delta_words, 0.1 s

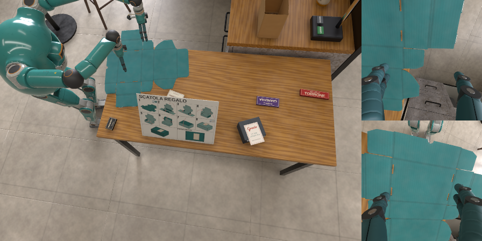R -460 1241 849, -10 99 11, -22 -13 97, 126, tips 0 -75 146, 12 74 147, -12 74 147. L -337 1256 1066, 1 100 -5, -2 5 100, 126, tips 0 76 146, 12 -74 147, -12 -74 147. Base. Camera 1364, -8 94 33, 100 8 0

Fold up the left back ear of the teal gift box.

R right 14 up 3 near 13 tipnear 4 cw 1 tipright 3t500500500i500500500m500500500 L down 1t500499500i500499500m500500500
